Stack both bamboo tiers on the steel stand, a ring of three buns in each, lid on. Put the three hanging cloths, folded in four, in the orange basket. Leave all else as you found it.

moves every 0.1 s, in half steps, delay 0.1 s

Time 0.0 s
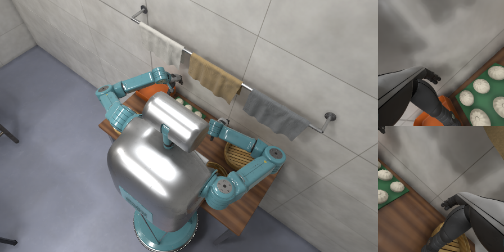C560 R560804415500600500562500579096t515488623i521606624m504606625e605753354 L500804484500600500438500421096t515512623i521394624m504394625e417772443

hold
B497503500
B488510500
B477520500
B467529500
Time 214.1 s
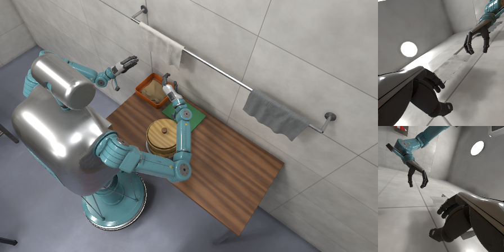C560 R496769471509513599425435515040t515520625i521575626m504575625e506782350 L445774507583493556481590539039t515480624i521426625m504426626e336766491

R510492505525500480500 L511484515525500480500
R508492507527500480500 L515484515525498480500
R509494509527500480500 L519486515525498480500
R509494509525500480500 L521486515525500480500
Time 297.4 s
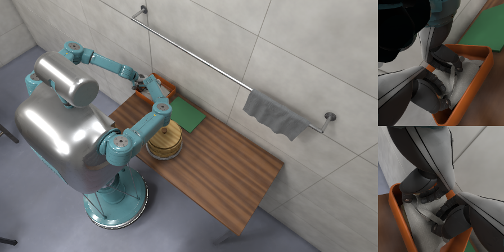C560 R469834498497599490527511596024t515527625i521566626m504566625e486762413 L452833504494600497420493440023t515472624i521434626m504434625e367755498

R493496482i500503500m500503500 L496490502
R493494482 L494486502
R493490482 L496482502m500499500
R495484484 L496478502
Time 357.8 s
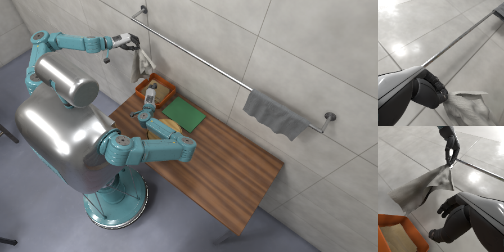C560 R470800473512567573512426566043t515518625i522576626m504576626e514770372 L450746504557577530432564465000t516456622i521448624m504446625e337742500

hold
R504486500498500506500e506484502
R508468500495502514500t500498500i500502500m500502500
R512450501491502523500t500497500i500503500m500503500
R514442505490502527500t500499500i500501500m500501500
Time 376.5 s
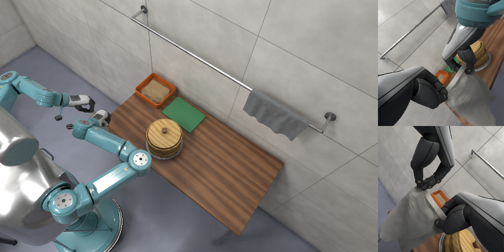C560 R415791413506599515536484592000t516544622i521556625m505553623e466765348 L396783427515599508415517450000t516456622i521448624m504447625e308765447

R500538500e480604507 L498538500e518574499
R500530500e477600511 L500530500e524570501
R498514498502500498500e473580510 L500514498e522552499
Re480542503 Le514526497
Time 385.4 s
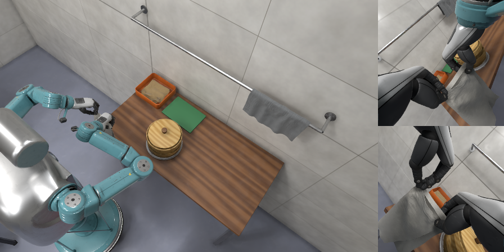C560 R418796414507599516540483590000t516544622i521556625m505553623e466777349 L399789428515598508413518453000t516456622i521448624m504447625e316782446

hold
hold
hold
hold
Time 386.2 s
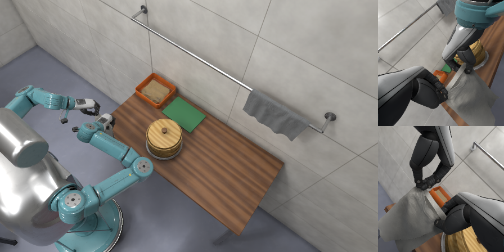C560 R419797415507599515541483590000t516544622i521556625m505553623e466777349 L400789429516598508413517455000t516456622i521448624m504447625e316782446

R526504532500510500500 L531504540500510500500
R528506536 L533508544500508500500
R528508538 L535510544
R528510536 L533512542
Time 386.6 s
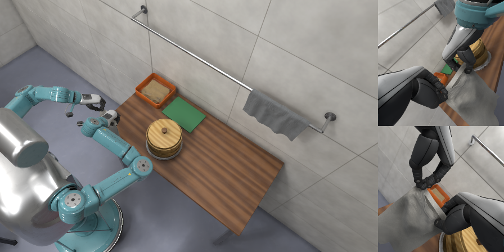C560 R425798422507599515545484588000t516544622i521556625m505553623e466776350 L407791438516599507410517459000t516456622i521448624m504447625e317782446

R528514534 L533516540
R526518532502502498500e504498498 L530520538502500498500
R524522531 L528524536
R522528527504500498500 L524530533502500496500
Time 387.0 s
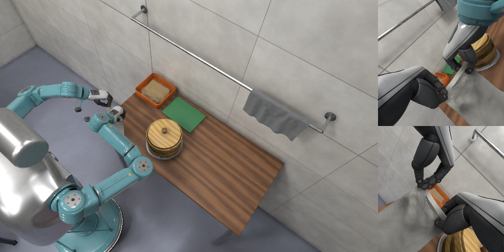C560 R431801429508599515546483587000t516544622i521556625m505553623e466776350 L413794446516598507410518460000t516456622i521448624m504447625e319783446

R520534525 L524536531
R520536525504500498500 L524540531502500496500
R520536525504500498500 L524540531502500496500
R518534525506500498500 L522540531504500494500e502510494
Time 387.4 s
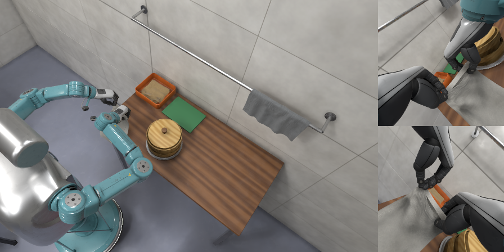C560 R435809435510598517546480587000t516544622i521556625m505553623e465779349 L419802453518598508411520460000t516456622i521448624m504447625e320787444

R520532525506500498500 L522538531504500494500
R519534523506500498500 L522540531504498494500
R519534523506500498500 L522540529504498494500
R517534523508500498500 L522540529504500494500
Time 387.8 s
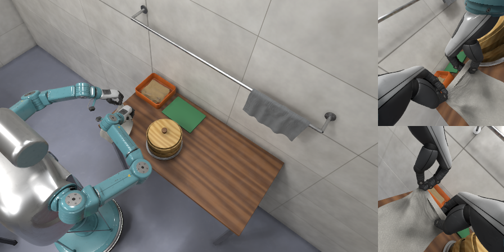C560 R439816441511597521545476586000t516544622i521556625m505553623e464783348 L424810460522597510412524460000t516456622i521448624m504447625e321789442

R517534523508500496500 L520540527502500494500
R517536523508500496500 L520542527502500492500
R517536521506500498500e494510500 L520544527504500492500
R517538521506500498500e494510502 L520544525504500494500
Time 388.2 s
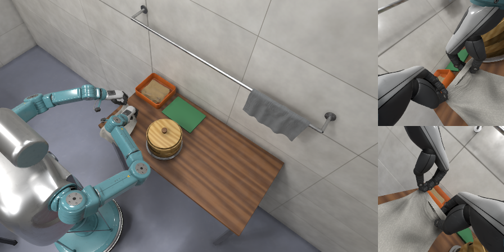C560 R443824446514596526545471585000t516544622i521556625m505553623e462786348 L429820466528595512413530461000t516456622i521448624m504447625e323793440

R517536521508500496500e490514501 L517544523504500494500
R515540519508500496500e486516501 L515546523504500494500
R513538517506500498500 L515546521504500494500
R513538515504500498500 L513544519504500494500
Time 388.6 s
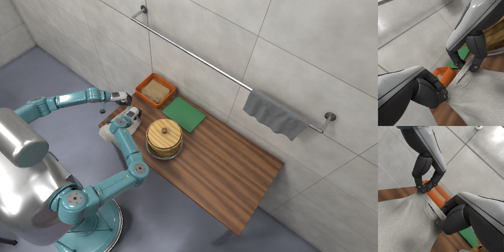C560 R447831450516594530544466583000t516544622i521556625m505553623e459789349 L432829471531594514414534461000t516456622i521448624m504447625e326796438

R511534513504500498500 L511540515
R507526510 L509532511502500498500
R504518506 L506522508502500498500
R504510504502500500500 L502512504
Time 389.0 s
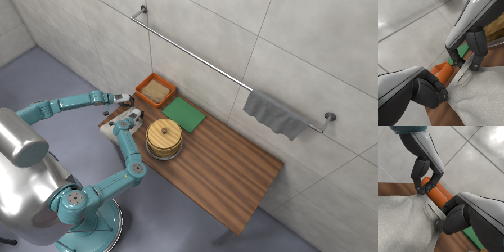C560 R449838453517593532543464582000t516544622i521556625m505553623e457791349 L434836474534593515415537462000t516456622i521448624m504447625e329797436

hold
hold
L500500500
hold
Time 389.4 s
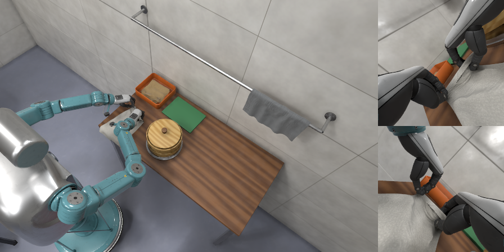C560 R449838453517593533543463582000t516544622i521556625m505553623e457791349 L435837474534593516415537462000t516456622i521448624m504447625e329798436

hold
hold
hold
hold
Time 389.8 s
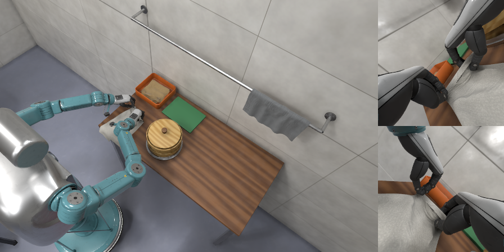C560 R449838453517593533543463582000t516544622i521556625m505553623e457791349 L435837474534593516415537462000t516456622i521448624m504447625e329798436

hold
hold
hold
hold
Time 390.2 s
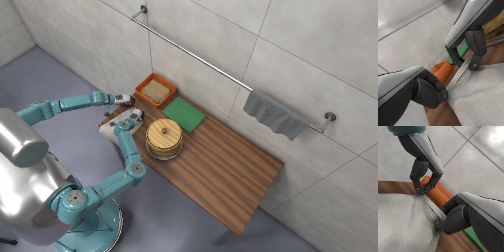C560 R449838453517593533543463582000t516544622i521556625m505553623e457791349 L435837474534593516415537462000t516456622i521448624m504446625e329798436

hold
Rt501505498i500493497m499500500 Lt500495499i499503499m500502499
Rt500496501i500500499m499504501 Lt499505501i500497500m500497500
Rt499491502i500503500m500506502 Lt499509502i500494501m500495500
Rt499490503 Lt499510502i500494501m500495500
Ri500503501
R500500502t500494501i500504501m500504501 Lt500506501i500495501m500495501
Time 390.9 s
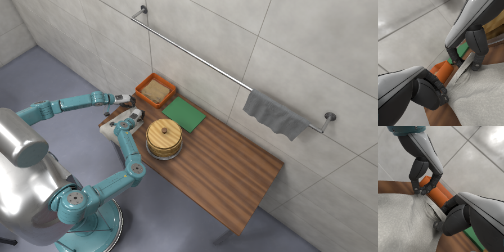C560 R449838453517593533543463582009t515534625i521559625m504559625e457791349 L435837474534593516415537462009t515465624i521441625m504441625e329798436

R504500506m500503500 L504500504i500496500
R507500510i500503500m500503500 L510500507t500504500i500496500m500496500
R511500515t500496500i500504500m500504500 L517500509t500504500i500496500m500496500
R517500521t500498500i500503500m500503500 L519498513
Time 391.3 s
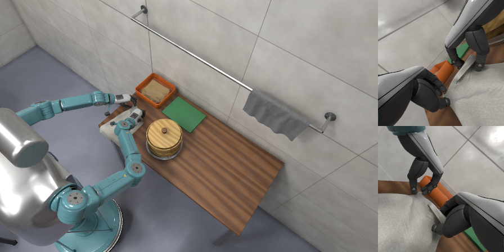C560 R450839455517593533543463582016t515531625i521562626m504562625e456791351 L436837475534593516415537462017t515469625i521437625m504437625e331797436

R522500527t500496500i500505500m500505500 L523498517t500504500i500496500m500496500
R520498529t500498500i500502500m500502500 L523498517
R520494527t500497500i500503500m500503500 L525496517t500503500i500497500m500497500
R517486523i500502500 L521488515t500503500i500497500
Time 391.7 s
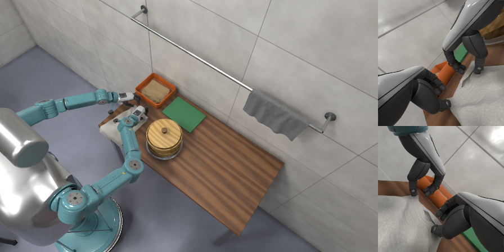C560 R455838461517593533543463582024t515527625i521567626m504567625e453789355 L441837479534593516415537462026t515474624i521433626m504432625e338793436

R513476515t500497500i500503500m500503500 L515474511i500498500
R506472508 L508472507
R502482502i500501500 L504482502
hold
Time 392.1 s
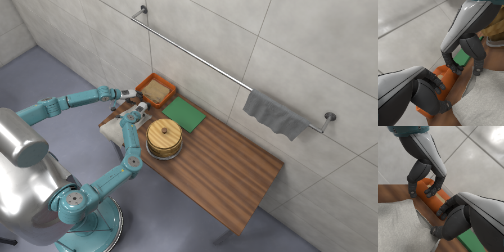C560 R456834463517593533543463582030t515525625i521569626m504569625e453786356 L443833481534593516415537462029t514476624i521431626m504431625e340791437

hold
hold
hold
R492484493504498498500t501499500i500501500m500501500e514494493 L490484499502500496500t501501500i500499500m500498500
R481464485508498496500t501498500e525494482 L480468495502500492500t501502500i500498500m500497500
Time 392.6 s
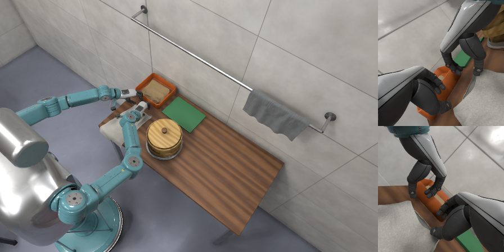C560 R456832463517592534543462582030t515524625i521569626m504570625e454786355 L443831480535592516416538462030t515476624i521431626m504431625e339791437

R468450474510496495500t500497500i500502500m500502500 L467458490503500490500i500498500
R458452465512496495500t500499500m500501500 L461458482505500488500t500502500i500498500
R453468459514496493500t500498500i500503500m500503500 L454468477507500486500t500503500i500498500m500498500
R451488455516496493500i500501500m500501500 L450486471507500484500i500498500
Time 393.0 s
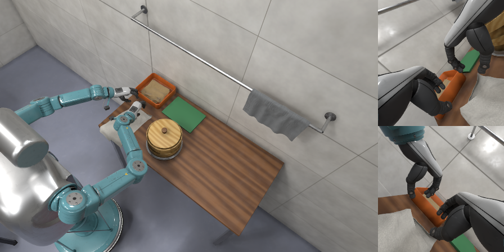C560 R447823455521587544538452579035t515522625i521572626m504572625e460787349 L434822476544587520420549464036t515479624i521428626m504428625e326795438

R449498451516498493500t500497500i500503500m500503500e508530465 L446496463507502484500t500503500i500498500m500497500
R449502447515498491500t500498500i500501500m500501500e504530468 L441498456507502484500i500498500
R446502443517498491500t500497500i500503500m500503500e500534468 L437498450507502484500t500502500i500498500m500498500
R444504441518498493500t500499500i500501500m500501500e494536466 L435500446507502484500t500502500i500498500
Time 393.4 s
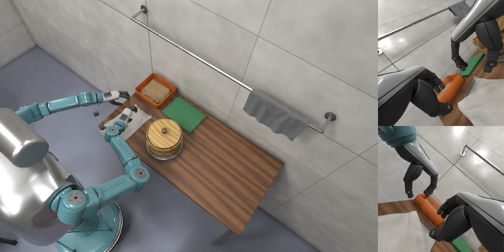C560 R437822445525581553534441573039t515520625i521574626m504574626e461794342 L423821468554581524426559467040t515481624i521426626m504425626e309804432

R444502441516498493500t500497500i500503500m500503500e490534469 L432500444507502482500t500502500i500498500m500498500
R442502441516498493500t500498500i500501500m500501500e486534473 L432502442507502482500t500502500i500498500
R442504441516498493500t500497500i500503500m500503500e484534475 L432504442507502484500t500502500i500498500m501498500
R446504443517498491500i500501500m500501500e483532477 L434502444507502484500t500502500i500498500
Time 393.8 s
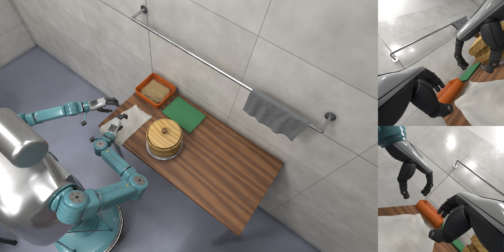C560 R424822431528571564529430565045t515517625i521577626m504577626e459802336 L407821455565571527435571473045t515483624i521423626m504423626e293810419

R449504445517498491500t500498500i500502500m500502500e479532479 L435504446507502482500t500502500i500498500m500498500
R447508447519500491500e475532480 L435508448509502479500t500502500m500498500
R445514447521500491500t500498500i500502500m500502500e469534480 L433514446509500477500t500502500i500498500m500498500
R445522447523498491500e467534480 L433520446509500477500t500502500m500498500
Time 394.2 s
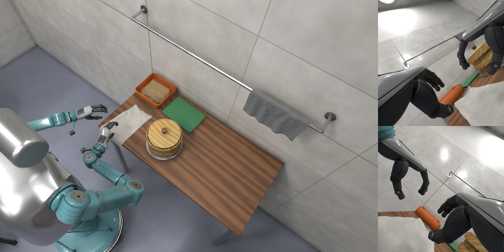C560 R413824420532559574524419554049t515515625i521579626m504579626e453808331 L393822443575558531446581478049t515485624i521421626m504421626e279813400

R447530449523498489500t500498500i500502500m500502500e465534480 L435528446509500477500t500502500i500498500
R451534455523500489500e461530484 L439532452511500477500t500502500i500498500m500498500
R460540464523500491500t501498500i500502500m500502500 L447536457511500477500
R468546474523498491500 L456540465509500475500
